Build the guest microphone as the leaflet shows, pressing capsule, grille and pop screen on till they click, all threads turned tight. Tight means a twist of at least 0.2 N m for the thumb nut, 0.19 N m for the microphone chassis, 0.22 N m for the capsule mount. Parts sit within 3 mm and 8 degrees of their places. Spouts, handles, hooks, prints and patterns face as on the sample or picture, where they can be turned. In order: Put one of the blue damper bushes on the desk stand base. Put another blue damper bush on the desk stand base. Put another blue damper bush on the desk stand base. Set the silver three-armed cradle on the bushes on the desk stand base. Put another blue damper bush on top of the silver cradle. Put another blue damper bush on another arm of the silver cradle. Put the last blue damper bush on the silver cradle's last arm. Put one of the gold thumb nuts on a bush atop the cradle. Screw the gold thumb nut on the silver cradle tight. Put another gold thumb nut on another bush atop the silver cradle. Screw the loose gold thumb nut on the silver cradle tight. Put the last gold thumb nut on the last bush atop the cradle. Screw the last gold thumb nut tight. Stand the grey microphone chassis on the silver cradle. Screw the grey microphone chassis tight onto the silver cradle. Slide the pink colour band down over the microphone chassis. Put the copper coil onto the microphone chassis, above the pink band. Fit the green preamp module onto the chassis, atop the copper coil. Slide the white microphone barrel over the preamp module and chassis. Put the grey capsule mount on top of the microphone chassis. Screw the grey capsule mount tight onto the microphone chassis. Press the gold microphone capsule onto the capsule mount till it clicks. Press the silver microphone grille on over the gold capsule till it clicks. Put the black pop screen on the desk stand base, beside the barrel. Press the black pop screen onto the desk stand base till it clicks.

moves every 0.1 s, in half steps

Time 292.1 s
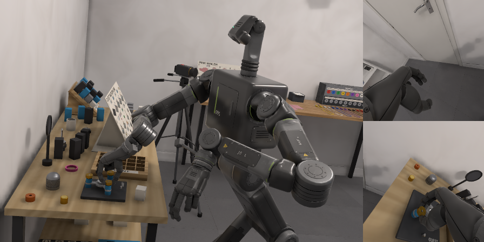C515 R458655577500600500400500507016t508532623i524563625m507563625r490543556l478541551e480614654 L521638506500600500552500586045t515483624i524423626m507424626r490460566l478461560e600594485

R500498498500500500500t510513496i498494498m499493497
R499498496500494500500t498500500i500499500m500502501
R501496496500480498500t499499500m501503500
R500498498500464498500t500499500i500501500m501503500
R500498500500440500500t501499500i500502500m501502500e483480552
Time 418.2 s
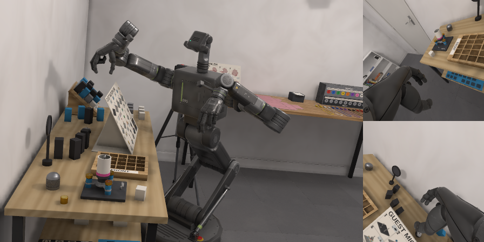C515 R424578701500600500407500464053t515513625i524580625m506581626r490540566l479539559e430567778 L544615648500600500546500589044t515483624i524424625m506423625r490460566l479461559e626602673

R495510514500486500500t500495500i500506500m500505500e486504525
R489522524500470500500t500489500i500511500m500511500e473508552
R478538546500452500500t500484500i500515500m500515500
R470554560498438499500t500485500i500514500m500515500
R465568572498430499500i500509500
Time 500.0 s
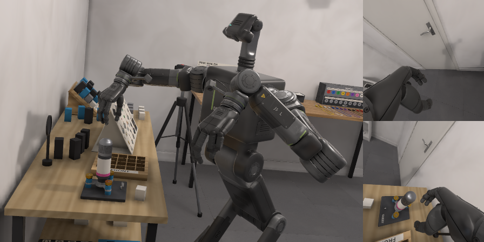C515 R450605607500600500447500415050t515514624i524579625m506579625r490542560l478541553e461578704 L530589496499600500568500573044t515483624i524424625m506423625r490460566l479461559e612584502

R499484616500508500500r500498504l501499504
R499488616500508500500t500501500
R499490616503508499500r500500502l500500502
R499490614501508498500r500500502
R499488616500510500500
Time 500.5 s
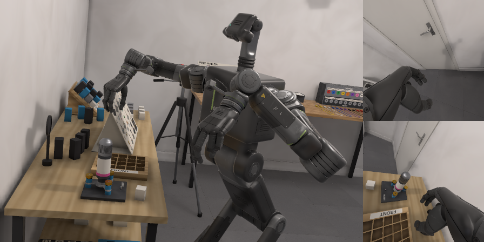C515 R450602637500600500441500419048t515515624i524578625m506578625r490540565l478540558e481567733 L530589496499600500568500573044t515483624i524424625m506423625r490460566l479461559e612584502

R498490613500510500500r500501501
R498490613502508501500l501499501e617452564
R497490615501508498500
R497488615501508498500
R498490613500508500500
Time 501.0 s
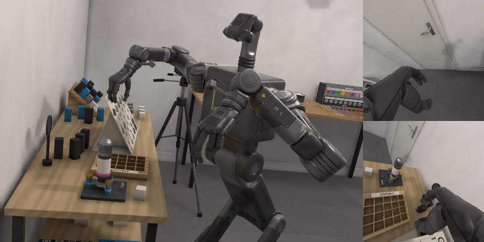C515 R450599667500600500435500424048t515515624i524578625m506578625r490540566l479539560e511554749 L530589496499600500568500573044t515483624i524424625m506423625r490460566l479461559e612584502

R498490613502510501500
R498490613502510501500
R495490614501508498500e572508509
R496490613501508498500e560518507
R496490613503508499500
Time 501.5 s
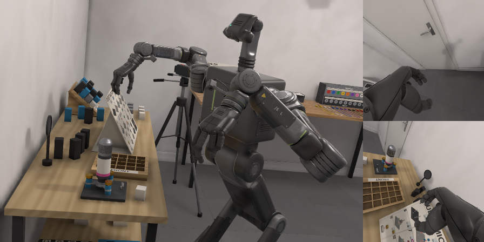C515 R449597694500600499429499429048t515515624i524578625m506578625r490540566l479539560e532554752 L530589496499600500568501573044t515483624i524424625m506423625r490460566l479461559e611584502

R498490613502508501500
R496490613500508500500
R498490613501508498500
R496490613503508499500
R496490611503510499500
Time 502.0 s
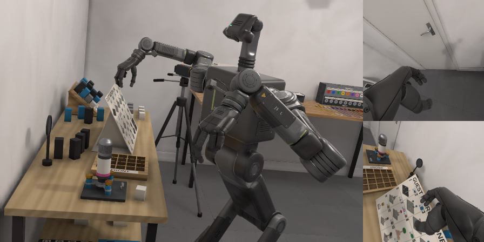C515 R449595724500600499424500435048t515515624i524578625m506578625r490540566l479539560e540557752 L530589496499600500568501573044t515483624i524424625m506423625r490460566l479461559e611584502

R495490597502508501500
R497492578
R498494542500502500500
hold
R499498497
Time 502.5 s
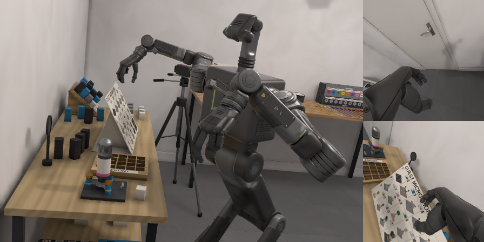C515 R448593744500600499421499438048t515515624i524578625m506578625r490540566l479539560e540559753 L530589496499600500568501573044t515483624i524424625m506423625r490460566l479461559e611584502

R500498496
hold
hold
R500498496
R498498495
R498498495
